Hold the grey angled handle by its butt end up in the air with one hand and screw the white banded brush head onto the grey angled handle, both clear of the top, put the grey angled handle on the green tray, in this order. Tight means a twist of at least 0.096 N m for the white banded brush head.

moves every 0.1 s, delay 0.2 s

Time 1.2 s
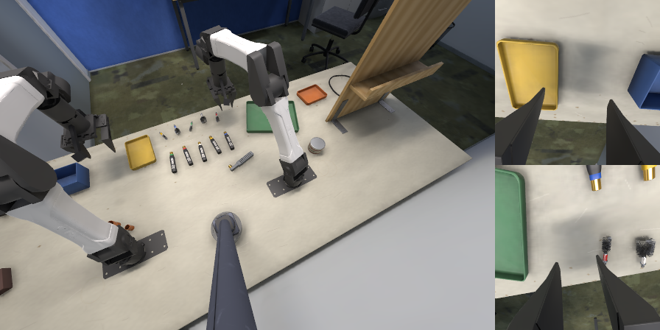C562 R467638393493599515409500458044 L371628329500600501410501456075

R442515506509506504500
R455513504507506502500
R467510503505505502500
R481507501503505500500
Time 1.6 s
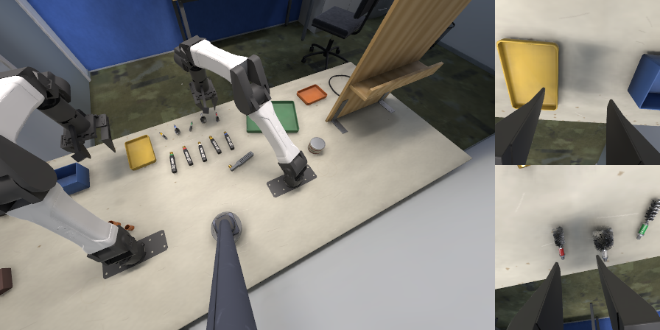C562 R450641394489597523408499460044 L371628329500600501410501456075

R492504499
hold
hold
R503503499
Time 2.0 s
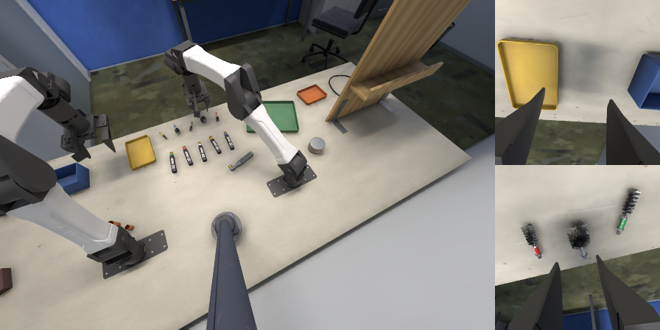C562 R444643394488596526407499463044 L371628329500600501410501456075

R502506499500500499500
R500510498499499500500
R496514499500498501500
R490516502501496503500
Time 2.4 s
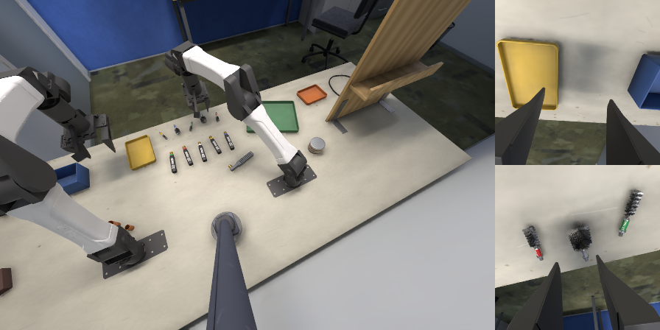C562 R446645393491597524407500463044 L371628329500600501410501456075

R488518504
R488518506
R490516507
R492514507
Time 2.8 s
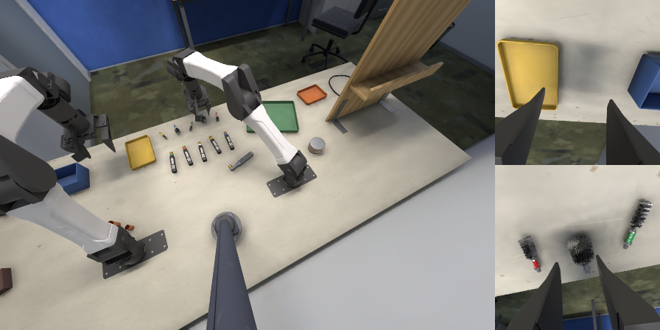C562 R444650393489597524408500461044 L371628329500600501410501456075

hold
R496506503
hold
hold
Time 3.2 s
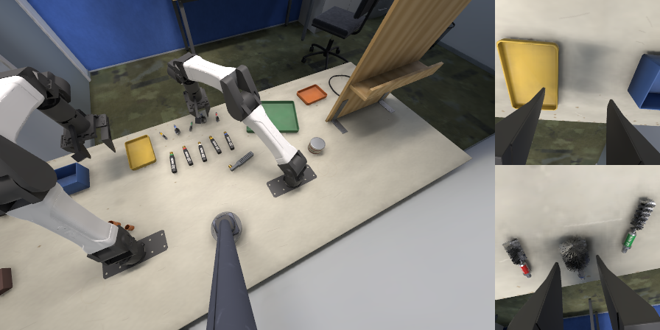C562 R443653395488596525408499461044 L371628329500600501410501456075

R499506500
R499508500499499500460
R500507500499499500460
R498504501500499500463
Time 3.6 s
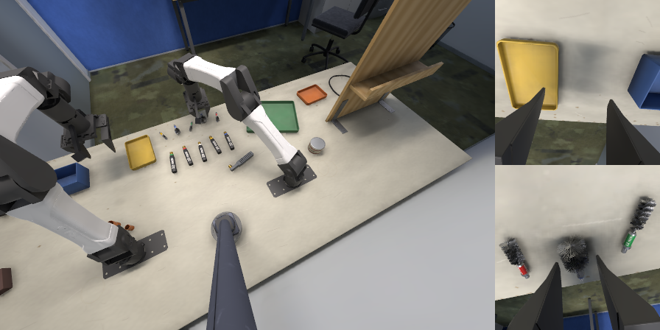C562 R443654395488596525408499461037 L371628329500600501410501456075

hold
R498502500 L501500500500500500479
R500497499 L504500501502499499500
R502490497 L510499501504497498500
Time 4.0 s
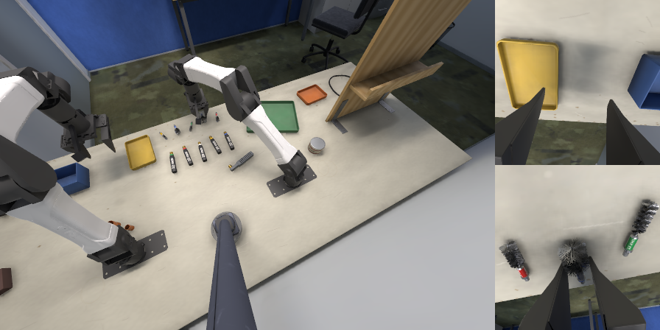C562 R443654394488596524408499460027 L371628329500600501410501456064

R503480493500501500500 L520498503509495495500
R505470488499503500500 L530497506513492493500
R508464480498506500500 L540496510518489490500
R512464472496511500500 L547496514521486488500
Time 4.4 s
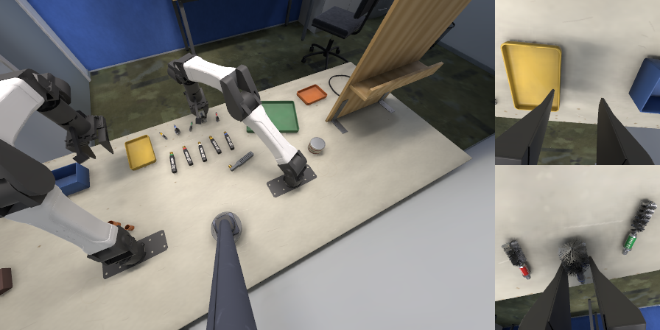C562 R443650393488596525408499460027 L375628327503600505411505455054

R516469463494516501500 L550497516524485487500
R517476456491520502500 L551497518525484486500
R516481454490523504500 L552498520526483485500
R513483454490525506500 L552497522527483485500
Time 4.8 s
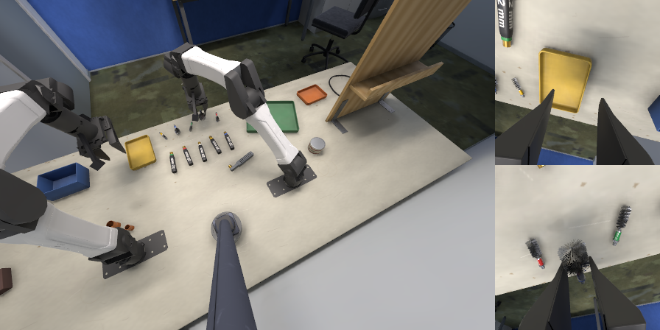C562 R447641385490597522405497469027 L389628327512597522417522448054

R510483454490526507500 L551496524527483485500
R508482454490527508500 L550493525527483485500
R507483454490528508500 L548490524528482485500
R508485453490528508500 L548488523528482485500
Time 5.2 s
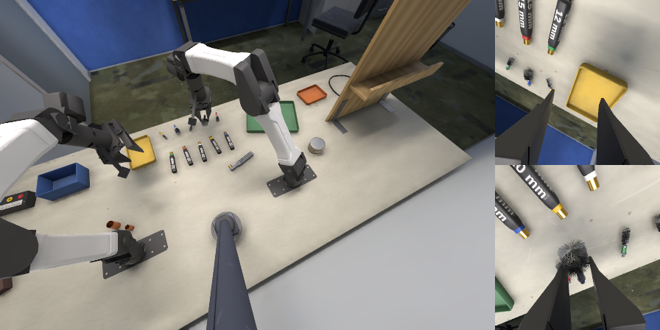C562 R452636371490598515401492490027 L405629328519588544428543445054

R507486455491526507500 L548486522528481485500
R505487459492524507500 L547486524527481485500
R501489469493520506500 L545485526527480485500
R499491478494516505500 L544484527527479485500
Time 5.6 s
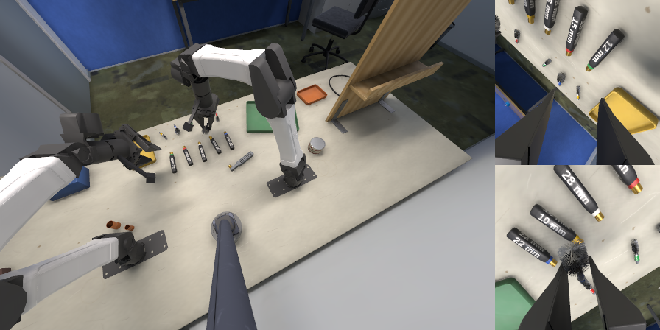C562 R456631357489599509402488513027 L421629329524573564442563449054

R497494487 L543482527528478485500
L542480527528478485500
R497498497499505503500 L540478527529477484500
R497498499 L537475527530476484500
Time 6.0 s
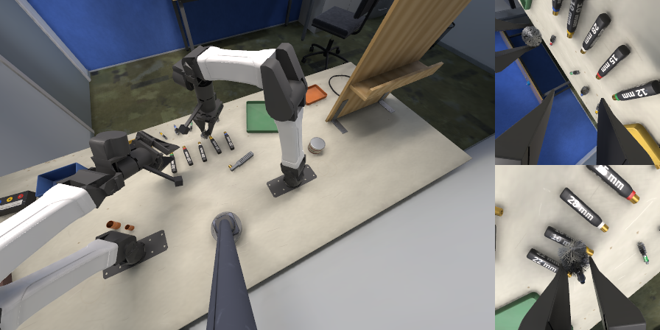C562 R457630351487599506404486525027 L437631331524557579455578456054

R497498499500502502500 L534473526530477483500
L529470524529478483500
L521468522526480484500
L514468518522483486500
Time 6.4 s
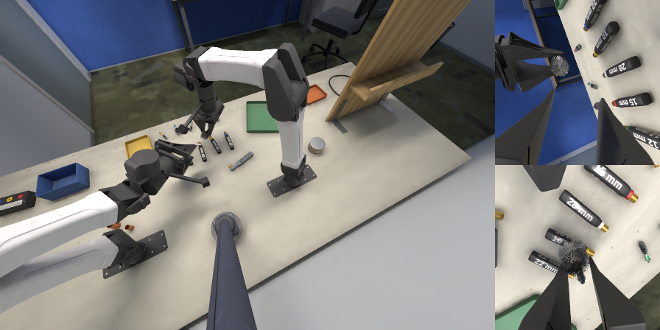C562 R457630351486599506405485527027 L451631334517539590469589467054

L506471514
hold
hold
hold
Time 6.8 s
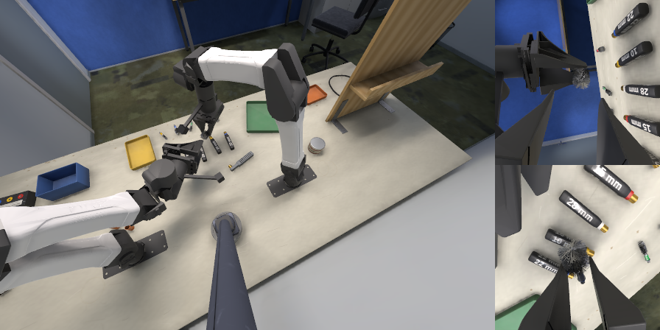C562 R457630351486599506405485527027 L456626338509524597480596479054

L498495506503498497495
L499500509503499498500
L501505515504500498500
L503508521505501498500
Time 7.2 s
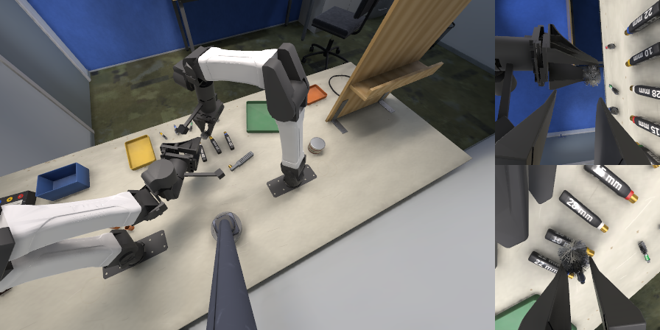C562 R457630351486599506405485527027 L455625339507521598482596480049

L506507526507503498500
L509503529
L511497529509504497500
L512493526
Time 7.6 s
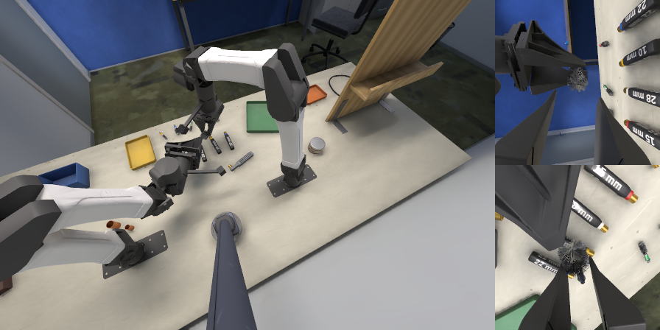C562 R457630351486599506405485527027 L454632346506521598482596480049

L510492520
L508491514
hold
hold
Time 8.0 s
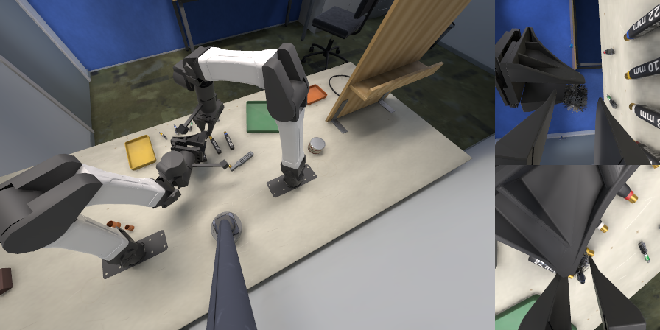C562 R457630351486599506405485527027 L457632352508516598483597485049

L502496502
hold
L502498502
L501501502
L501503503500500501460
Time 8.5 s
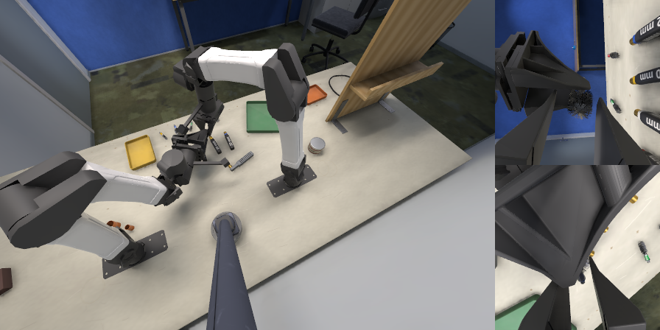C562 R457630351486599506405485527027 L457631353509515598484598486049

L501503503500500501460
L501500502501500500460
hold
hold
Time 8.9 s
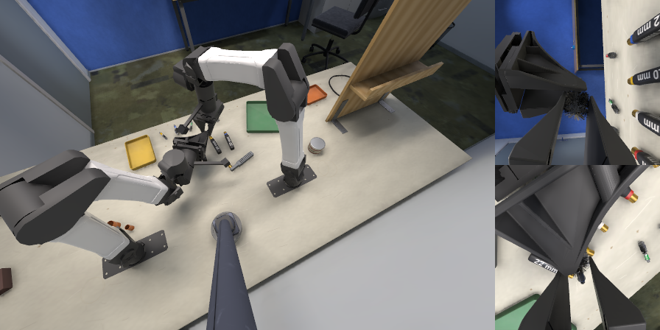C562 R457630351486599507405485527027 L457632354508516598483598486028

hold
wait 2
R498498499499501502515
hold
hold
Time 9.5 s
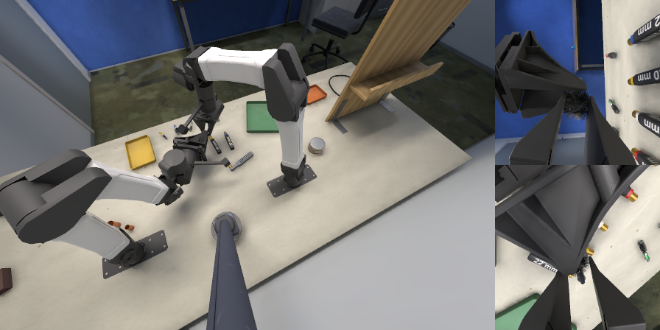C562 R457630351486599507405485527029 L457633354508515598484598486027

hold
R498498501
R499497504499500501500
R502496511 L500498499
R505494519 L498498495500500501500
